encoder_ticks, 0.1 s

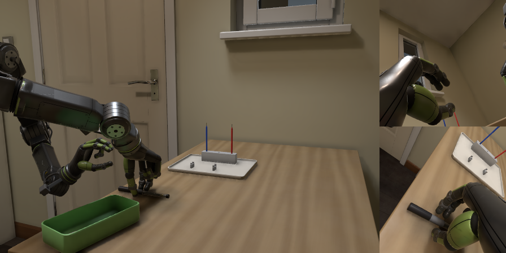R joints 79 -3 -106 36 -51 47 123, 578 88 16, -1 0 -100, 17 98 0, 24, tips 15 27 124, 24 66 125, 6 67 125, -10 40 66, -21 39 60. L joints -8 32 -41 92 -125 -75 140, 417 221 58, 100 8 1, 1 -2 -100, 30, tips 15 -24 124, 24 -69 126, 7 -70 126, -10 -40 66, -21 -39 60. Torso joints 369. Base. Camera 929 -666 317, -27 95 -17, 96 27 -2
2946,2013,840,2460,1464,2583,3444,24,15,27,124,24,66,125,6,67,125,-10,40,66,-21,39,60,1959,2412,1581,3097,625,1193,3638,30,15,-24,124,24,-69,126,7,-70,126,-10,-40,66,-21,-39,60,369,0,0,2048

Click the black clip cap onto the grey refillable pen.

2954,2018,839,2472,1463,2583,3453,28,15,24,124,24,69,125,6,70,125,-10,40,66,-21,40,59,1959,2412,1581,3097,625,1193,3638,29,15,-24,124,24,-69,126,7,-70,126,-10,-40,66,-21,-39,60,369,0,0,2048
